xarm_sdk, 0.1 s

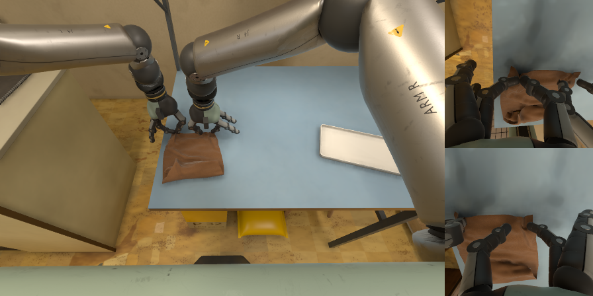R 579 50 33, 13 1 -99, 12 -99 0, 26, tips 0 -23 145, 23 100 132, 0 21 147, -23 103 129. L 583 165 29, -9 -15 -98, 9 -99 14, 0, tips 0 11 143, 23 -78 145, 0 -5 142, -23 -78 145. Base. Camera 128 0 574, 57 -1 -82, -1 -100 0
right.set_servo_cartesian([578.6, 49.7, 32.9, 179.7, -7.6, 6.8])
right.set_gripper_position(177)
right.move_thumb(0.0, -22.5, 145.3)
right.move_index(23.0, 99.6, 131.9)
right.move_middle(0.0, 21.5, 146.8)
right.move_ring(-23.0, 102.5, 129.2)
left.set_servo_cartesian([582.7, 164.5, 28.7, 171.7, 5.7, 4.4])
left.set_gripper_position(0)
left.move_thumb(0.0, 10.5, 143.1)
left.move_index(23.0, -77.7, 144.9)
left.move_middle(0.0, -5.4, 141.9)
left.move_ring(-23.0, -78.2, 145.1)
base.move(0.0, 0.0, 0.0)

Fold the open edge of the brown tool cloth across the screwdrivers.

right.set_servo_cartesian([580.8, 50.9, 25.9, 179.5, -7.6, 7.0])
right.set_gripper_position(175)
right.move_thumb(0.0, -22.3, 145.5)
right.move_index(23.0, 103.6, 127.8)
right.move_middle(0.0, 21.8, 146.8)
right.move_ring(-23.0, 101.9, 129.8)
left.set_servo_cartesian([582.9, 166.6, 28.9, 170.0, 6.0, 4.3])
left.move_thumb(0.0, -11.3, 130.9)
left.move_index(23.0, -78.7, 144.8)
left.move_middle(0.0, 21.6, 124.8)
left.move_ring(-23.0, -77.8, 145.2)
base.move(0.1, -0.1, 0.0)
